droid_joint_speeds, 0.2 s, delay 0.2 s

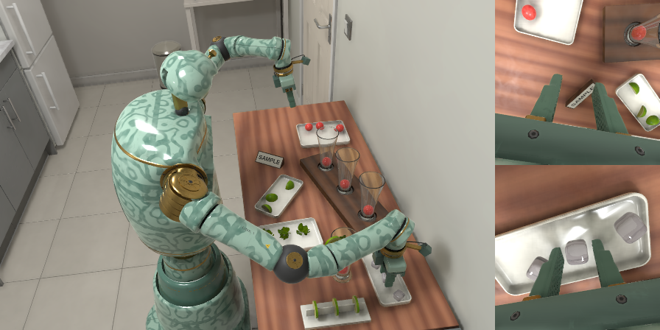R joints 71 35 -55 62 99 -113 -121, 609 -328 25, 1 1 -100, -5 -100 -1, 36. L joints 115 69 -88 119 134 -117 -91, 448 319 242, 18 -1 -98, -1 -100 0, 38. Torso joints 286. Base. Camera 228 -1043 1083, 2 77 -64, 99 -9 -8

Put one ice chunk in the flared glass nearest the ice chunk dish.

[0.00, 0.00, 0.00, -0.02, 0.00, 0.00, -0.02, 0.80, 0.00, 0.00, 0.00, 0.00, 0.00, 0.00, 0.00, 0.65, 0.000, 0.000, 0.000, 0.00]
